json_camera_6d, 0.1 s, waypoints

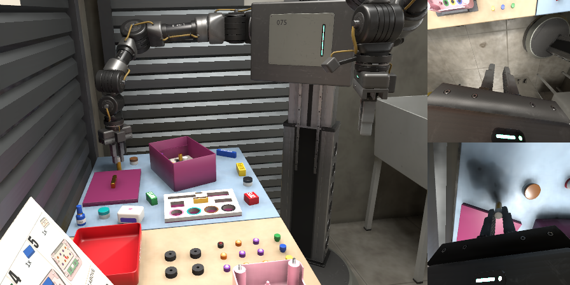R -351 61 1371, 2 94 33, 74 -24 63, 16. L 317 -32 784, 3 94 34, 19 -34 92, 19. Base. Camera 553, -2 -94 -33
{"right": {"position": [-0.351, 0.061, 1.371], "rotation": [-0.677, -0.231, 0.698, 0.735, -0.243, 0.633], "gripper": 0.016}, "left": {"position": [0.317, -0.032, 0.784], "rotation": [-0.981, -0.040, 0.192, 0.194, -0.337, 0.921], "gripper": 0.019}, "base": [0.000, 0.000, 0.000]}

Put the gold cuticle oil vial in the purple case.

{"right": {"position": [-0.351, 0.060, 1.371], "rotation": [-0.679, -0.229, 0.698, 0.734, -0.241, 0.635], "gripper": 0.009}, "left": {"position": [0.318, -0.031, 0.784], "rotation": [-0.981, -0.044, 0.190, 0.194, -0.331, 0.923], "gripper": 0.019}, "base": [0.000, 0.000, 0.000]}
